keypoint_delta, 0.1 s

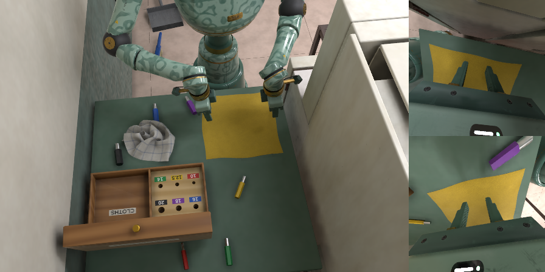R -10 1144 753, 20 98 1, -6 0 100, 40. L 230 1152 771, 15 99 2, 6 1 -100, 40. Base. Camera 2086, -2 87 50, 100 2 0

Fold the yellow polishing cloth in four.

R500505500499500501499500501 L500504500 B500500500
